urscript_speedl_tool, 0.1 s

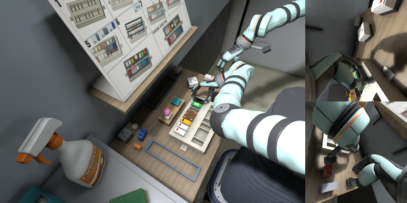R 262 548 567, 0 100 0, -98 0 -19, 22, tips 13 22 104, 18 57 106, 3 57 106. L 133 620 467, -39 84 -38, 79 9 -61, 37, tips 13 -14 104, 19 -65 105, 3 -63 105. Base. Camera 671, -11 79 61, 99 14 0

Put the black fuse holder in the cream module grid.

speedl(in_tool([0.000, 0.000, 0.000, 0.00, 0.00, 0.00]), a=5) # right
rq_move(183) # right
set_thumb([0.000, 0.000, 0.000]) # right
set_index([0.000, 0.000, 0.000]) # right
set_middle([0.000, 0.000, 0.000]) # right
speedl(in_tool([0.007, 0.006, 0.016, 0.00, 0.00, 0.00]), a=5) # left
rq_move(183) # left
set_thumb([0.000, 0.000, 0.000]) # left
set_index([0.000, 0.000, 0.000]) # left
set_middle([0.000, 0.000, 0.000]) # left
set_base([0.000, 0.000, 0.00])
